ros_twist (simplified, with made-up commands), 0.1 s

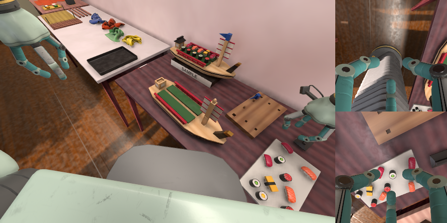R 373 -433 184, -1 0 -100, -24 -97 1, 45, tips 0 -30 147, 27 16 147, -26 15 147. L 367 391 359, 0 0 -100, 100 -6 0, 46, tips 0 31 146, 27 -16 147, -26 -16 147. Base. Camera 97 10 587, 58 8 -81, 14 -99 0

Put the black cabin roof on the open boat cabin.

right_twist: {linear: {x: 0.041, y: -0.239, z: -0.111}, angular: {x: 0.03, y: -0.08, z: -0.89}}
right_gripper: {position: 0.045}
right_thumb: {thumb_x: 0.000, thumb_y: 0.000, thumb_z: 0.000}
right_index: {index_x: 0.000, index_y: 0.000, index_z: 0.000}
right_middle: {middle_x: 0.000, middle_y: 0.000, middle_z: 0.000}
left_twist: {linear: {x: 0.000, y: 0.000, z: 0.000}, angular: {x: 0.00, y: 0.00, z: 0.00}}
left_gripper: {position: 0.046}
left_thumb: {thumb_x: 0.000, thumb_y: 0.000, thumb_z: 0.000}
left_index: {index_x: 0.000, index_y: 0.000, index_z: 0.000}
left_middle: {middle_x: 0.000, middle_y: 0.000, middle_z: 0.000}
cmd_vel: {linear: {x: 0.000, y: 0.000}, angular: {z: 0.00}}
